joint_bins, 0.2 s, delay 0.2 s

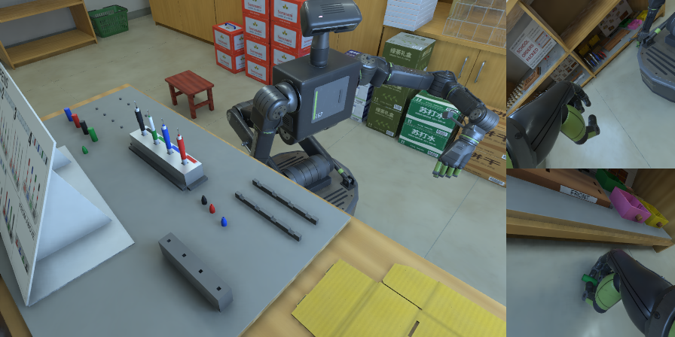R joints -11 5 26 29 -69 -29 157, 58 -451 -4, 16 -7 -98, -39 -92 0, 1, tips 18 33 106, 19 55 108, 6 43 66, -9 40 59, -21 40 54. L joints 71 54 -69 92 108 -72 -52, 473 202 549, -1 -1 -100, -8 100 0, 9, tips 18 -30 106, 18 -64 108, 6 -43 74, -10 -40 66, -22 -39 60. Torso joints 17. Base. Camera 850 -801 1361, -64 39 -66, 55 84 -3

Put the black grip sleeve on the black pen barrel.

123 125 132 139 135 127 116 1 128 128 128 128 128 128 128 129 127 128 128 128 128 129 127 128 128 128 128 128 128 128 25 128 128 128 128 128 128 128 128 128 128 128 128 128 128 128 128 128 128 128
